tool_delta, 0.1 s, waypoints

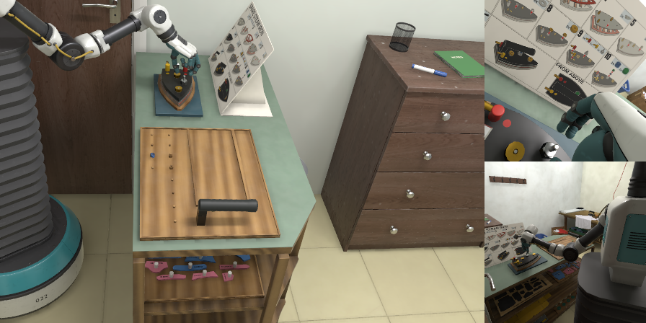R -92 869 1604, 0 100 0, 100 0 6, 32, tips 15 23 124, 23 70 125, 6 70 125, -10 40 66, -21 39 60. Base. Camera 979, 8 61 79, 99 -13 0

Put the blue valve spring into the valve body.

R500499485500501500501t500500500i501500500m500500500r500500499l500500499 B500500500
